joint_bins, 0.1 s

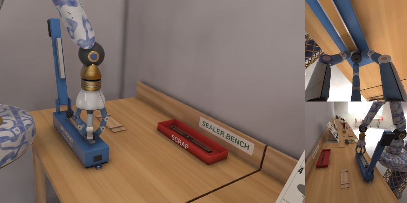R joints 16 20 1 134 -1 26 42, 370 -85 92, 0 0 -100, 56 -83 0, 33, tips 0 -25 147, 21 12 146, -22 12 147. Torso joints 575. Base. Camera 57 -813 490, 57 75 -33, 81 -57 9

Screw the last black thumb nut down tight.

137 129 138 127 120 129 93 61 128 128 128 128 128 128 128 128 128 128 128 128 128
